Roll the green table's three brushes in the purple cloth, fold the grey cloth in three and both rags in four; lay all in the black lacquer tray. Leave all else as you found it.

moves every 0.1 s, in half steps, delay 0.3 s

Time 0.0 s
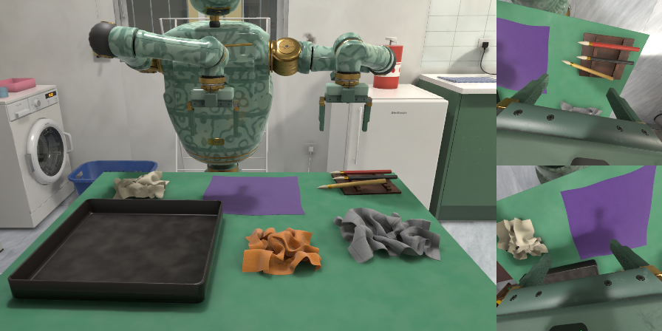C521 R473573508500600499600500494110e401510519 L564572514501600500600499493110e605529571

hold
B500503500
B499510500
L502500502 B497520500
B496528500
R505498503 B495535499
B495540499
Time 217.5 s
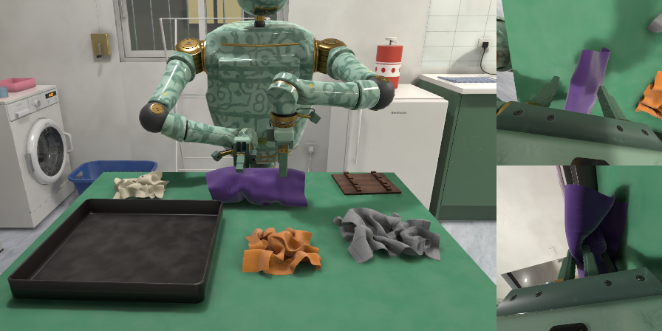C521 R490596491496514401501599514015e425566533 L520594494501599511496511401072e586545516

L501512504
L501516504498500500497
L501516504
L501514504500500500500
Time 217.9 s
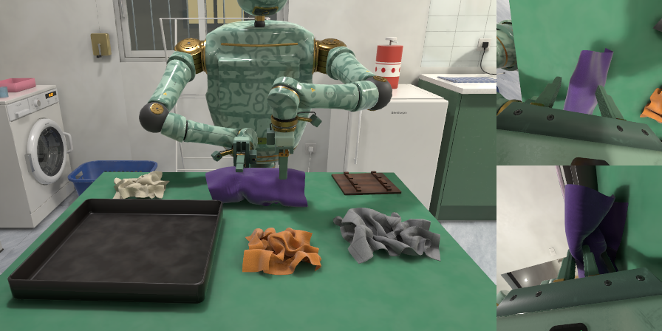C521 R490596491496514401501599514015e425566533 L520595494501598518496518402065e585546515

L500508502
hold
hold
hold
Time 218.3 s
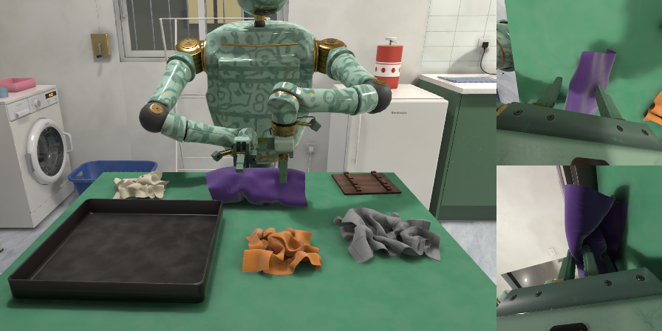C521 R490596491496514401501599514015e425566533 L521599495501598517496517402062e585548516

hold
hold
hold
hold
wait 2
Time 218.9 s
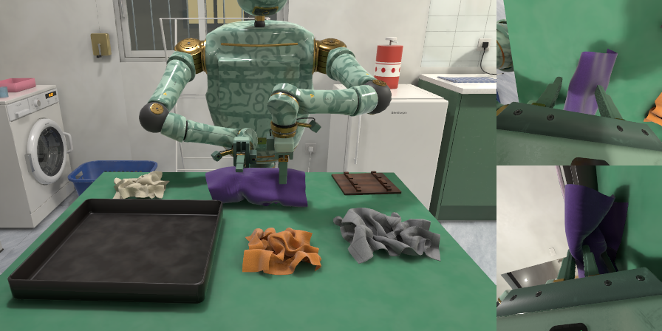C521 R490596491496514401501599514015e425566533 L520599495501598517496517402062e585549516

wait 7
L500478502494500501500
L503458504488500500500
L505452505484500501500
L505460507484500501496e519484503
L508476513480498501500
L510492523478500502496
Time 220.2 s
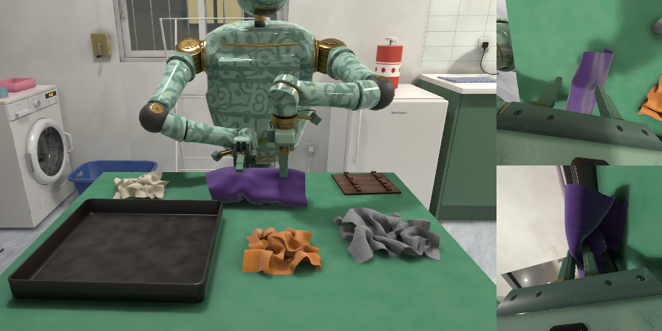C521 R490596491496514401501599514015e425566533 L521594495501599511496511401062e587546516

L514500532476500500500
L516500536474500501496
L516500536472500501500
L516502534472500501496
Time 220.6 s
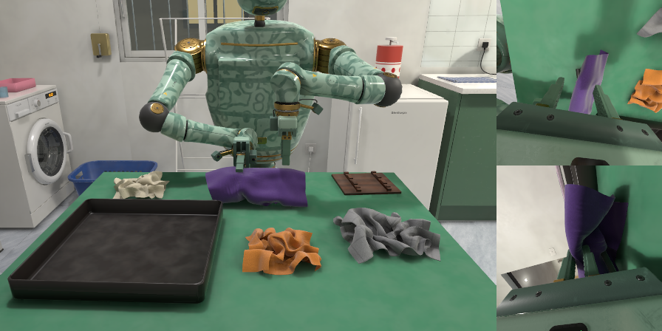C521 R490596491496514401501599514015e425566533 L523589499499600495496495400055e592544517

L513508528471500499500
L512518522469500499496
L511530518470500501500
L509538517470500501496
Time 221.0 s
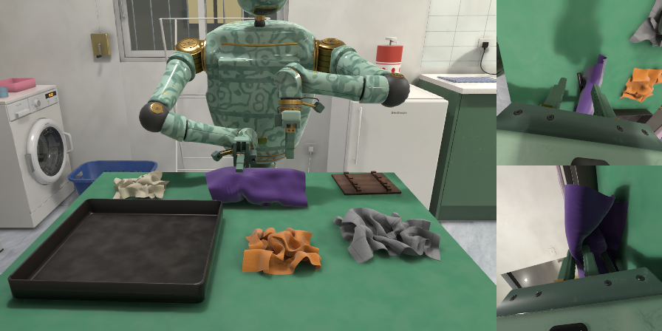C521 R490596491496514401501599514015e425566533 L527590506499596473496473404047e598544520

L506534513474500501500
L504526511480500501500
L503514508490500500500
hold
